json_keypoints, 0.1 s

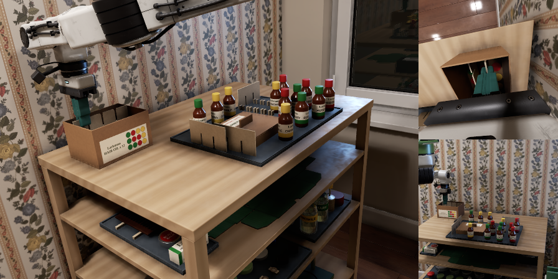R 939 177 104, 0 2 -100, 100 2 0, 2. Base. Camera 50 644 412, 64 -67 -38, -74 -66 -8
{"arm": {"points": [938.8, 174.4, 223.5, 928.2, 177.0, 103.5, 950.2, 177.5, 103.6]}, "base": [0.0, 0.0, 0.000]}

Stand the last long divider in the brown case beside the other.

{"arm": {"points": [938.4, 173.8, 202.7, 928.8, 176.6, 82.7, 948.9, 176.9, 82.7]}}
